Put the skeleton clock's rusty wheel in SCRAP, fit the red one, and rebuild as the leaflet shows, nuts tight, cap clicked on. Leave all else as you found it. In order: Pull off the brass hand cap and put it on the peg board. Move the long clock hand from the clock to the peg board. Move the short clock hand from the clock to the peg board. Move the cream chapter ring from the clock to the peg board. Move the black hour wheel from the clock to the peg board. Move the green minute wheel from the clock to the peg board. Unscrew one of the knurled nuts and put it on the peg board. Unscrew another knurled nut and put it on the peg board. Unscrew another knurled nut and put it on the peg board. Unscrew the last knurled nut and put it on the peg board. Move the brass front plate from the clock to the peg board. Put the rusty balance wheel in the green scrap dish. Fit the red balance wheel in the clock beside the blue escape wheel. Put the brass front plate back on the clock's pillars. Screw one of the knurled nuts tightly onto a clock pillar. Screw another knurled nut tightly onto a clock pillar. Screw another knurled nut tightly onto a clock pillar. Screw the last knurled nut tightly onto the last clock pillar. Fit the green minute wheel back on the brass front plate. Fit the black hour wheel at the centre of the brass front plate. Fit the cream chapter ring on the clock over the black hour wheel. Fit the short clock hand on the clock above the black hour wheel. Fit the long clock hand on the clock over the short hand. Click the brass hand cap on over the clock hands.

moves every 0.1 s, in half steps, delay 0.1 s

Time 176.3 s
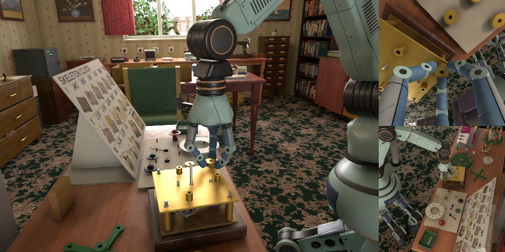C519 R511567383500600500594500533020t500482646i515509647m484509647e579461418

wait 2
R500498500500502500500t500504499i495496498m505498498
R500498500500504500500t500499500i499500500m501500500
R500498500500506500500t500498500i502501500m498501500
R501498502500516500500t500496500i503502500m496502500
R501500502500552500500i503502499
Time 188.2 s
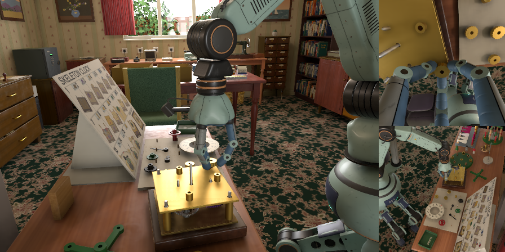C519 R511567383500600500544500590022t500481648i516510648m483509648e579461418

R500500500500388500500t500515493i484490490m518490490
R500500500500388500500i484489490m519490489
R500500500500388500500
R500498500500388500500
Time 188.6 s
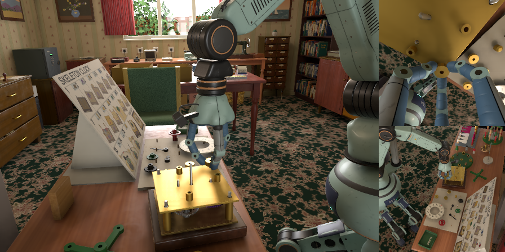C519 R511567383500600500463500593019t500483647i515510647m485509647e579461418

R500498500500390500500m517489490
R500498500498388501500
R500498500498388501500
R502498499500390500500
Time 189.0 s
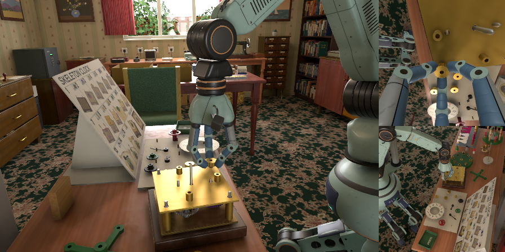C519 R511567383500600500406500535019t500483647i515509646m485509647e579461418

R502498499500388500500
R500498500500386500500
R500498500501388502500
R500498500501388502500
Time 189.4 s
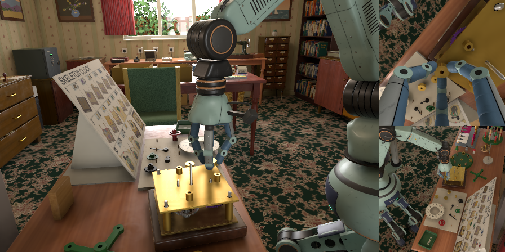C519 R511567383500600500411500454019t500483647i514510647m485509647e579461418

R501498502500390500500
R501498502500388500500
R500498500500388500500
R500498500500388500500i486488490
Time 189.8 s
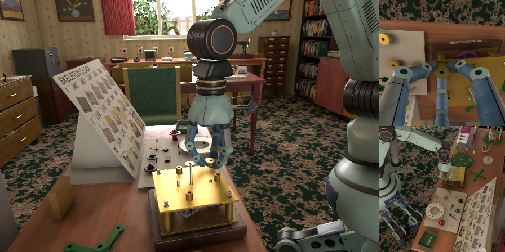C519 R511567383500600500474500403019t500483647i515510647m485509647e579461418

R500500500500388500500
R500500500500388500500
R500500500500388500500
R500498500498388501500
